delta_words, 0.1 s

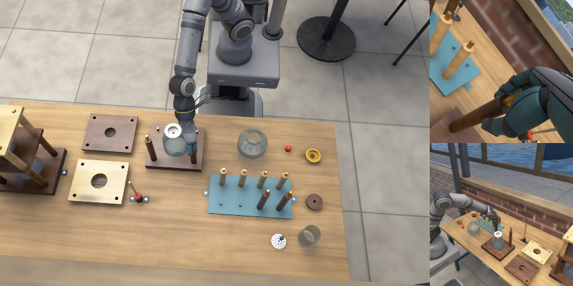R -48 1038 507, 2 100 -3, 11 -3 -99, 31, tips 13 18 105, 18 61 106, 3 61 105. Base. Camera 1206, 2 90 45, 100 -3 0

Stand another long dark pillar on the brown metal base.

R up 34 open 8t500496500i500503500m500503500
